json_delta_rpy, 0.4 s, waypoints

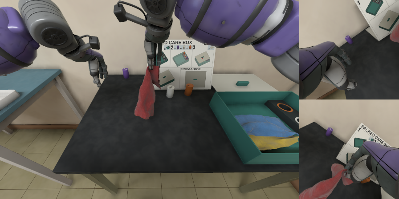R 571 -5 266, 0 0 -100, 100 1 0, 0, tips 15 40 123, 20 53 125, 4 51 124, -12 48 122. L 560 190 213, 0 0 -100, -100 -1 0, 45, tips 14 -17 124, 21 -77 126, 4 -76 125, -13 -77 122. Base. Head 0 42. Camera 190 0 442, 74 0 -67, 0 -100 0

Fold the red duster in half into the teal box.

{"right": {"position": {"x": -0.1, "y": 0.0, "z": -0.2}, "rotation": {"roll": 0.0, "pitch": -0.1, "yaw": 0.1}, "thumb": {"thumb_x": 2.3, "thumb_y": 14.7, "thumb_z": -5.9}, "index": {"index_x": -0.4, "index_y": -8.8, "index_z": -3.4}, "middle": {"middle_x": 0.6, "middle_y": -1.7, "middle_z": -1.4}, "ring": {"ring_x": 0.0, "ring_y": 0.4, "ring_z": 0.0}}, "left": {"position": {"x": 0.1, "y": -0.3, "z": 0.0}, "grip": 0.46, "thumb": {"thumb_x": 0.1, "thumb_y": 0.0, "thumb_z": 0.0}, "index": {"index_x": 0.0, "index_y": -0.1, "index_z": 0.0}, "middle": {"middle_x": 0.0, "middle_y": 0.8, "middle_z": 0.2}}, "head": {"pan": 0.0, "tilt": -0.1}}
